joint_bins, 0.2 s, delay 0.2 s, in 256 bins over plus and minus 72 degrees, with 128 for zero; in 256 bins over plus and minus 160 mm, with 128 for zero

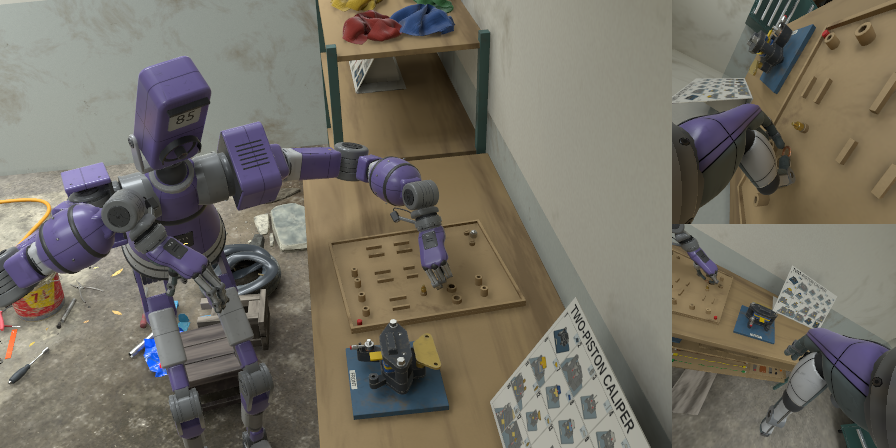R joints 130 42 -65 111 -88 81 -156, 481 -55 1089, 0 1 -100, 67 74 1, 96, tips 15 -12 123, 21 106 124, 4 106 125, -13 107 122. L joints -10 65 48 102 83 -56 -47, 417 538 848, 18 30 -94, -86 51 0, 6, tips 18 -32 106, 18 -61 108, 6 -44 68, -10 -41 60. Torso joints 345. Base. Camera 1690 -211 2014, -78 30 -55, 40 91 -7

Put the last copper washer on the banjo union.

128 128 128 128 128 128 128 255 128 128 128 128 128 128 128 128 128 128 128 128 129 130 127 130 128 128 130 9 128 128 128 128 128 128 128 128 128 128 128 128 128 128 128 128
